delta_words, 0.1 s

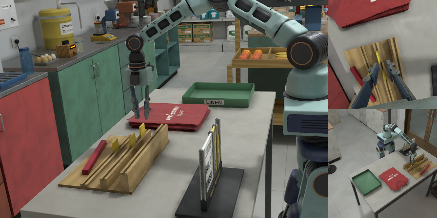R -125 530 1483, 0 100 -2, 95 0 -30, 28. Base. Camera 1498, -2 33 94, 100 7 0

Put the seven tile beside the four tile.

R left 13 down 16 away 16 tipleft 1 B500500500
